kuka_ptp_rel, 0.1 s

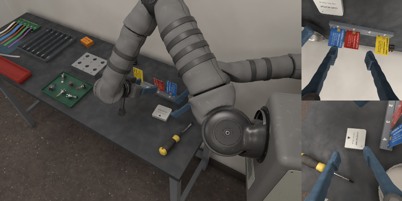R joints 80 -21 -96 82 -125 61 1, 316 394 79, 0 58 -82, 100 0 -1, 56. L joints 131 27 117 121 63 99 -13, 368 531 135, 72 -30 -63, 37 93 -1, 68. Camera -304 311 868, 62 19 -76, 20 -98 -8

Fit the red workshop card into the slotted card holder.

END
